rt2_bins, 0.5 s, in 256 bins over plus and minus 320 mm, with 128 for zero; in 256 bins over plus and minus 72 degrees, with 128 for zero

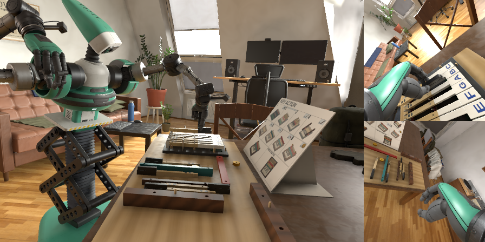R 421 -382 303, 1 0 -100, 100 -1 1, 21, tips 15 29 125, 24 65 126, 7 65 126, -10 40 66, -21 39 60. L 562 256 97, -8 2 -100, 51 -86 -5, 6, tips 15 -36 124, 24 -57 125, 7 -58 126, -10 -43 56, -22 -42 51. Base. Camera 1084 -758 352, -52 83 -20, 84 54 5

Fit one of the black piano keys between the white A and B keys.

0 128 128 128 128 128 128 199 128 128 128 128 128 128 128 128 128 128 128 128 128 128 128 128 128 124 128 128 128 255 128 128 128 128 128 128 128 128 128 128 128 128 128 128 128 128 128 128
